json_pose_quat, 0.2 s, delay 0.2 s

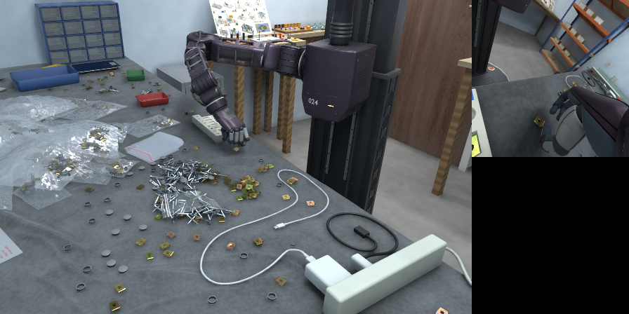R 392 -131 18, -1 0 -100, -11 99 0, 11, tips 14 23 91, 15 56 92, 6 37 62, -8 34 55, -18 33 49. Base. Camera 1184 550 512, -68 -58 -45, -65 76 1
{"arm": {"position": [0.392, -0.131, 0.018], "rotation": [0.003, 0.054, -0.999, 0.000], "gripper": 0.011, "thumb": [0.014, 0.023, 0.091], "index": [0.015, 0.056, 0.092], "middle": [0.006, 0.037, 0.062], "ring": [-0.008, 0.034, 0.055], "little": [-0.018, 0.033, 0.049]}, "base": [0.000, 0.000, 0.000]}

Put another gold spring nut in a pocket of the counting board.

{"arm": {"position": [0.387, -0.132, -0.003], "rotation": [0.003, 0.064, -0.998, 0.000], "gripper": 0.012, "thumb": [0.014, 0.022, 0.091], "index": [0.015, 0.056, 0.091], "ring": [-0.008, 0.034, 0.054]}}
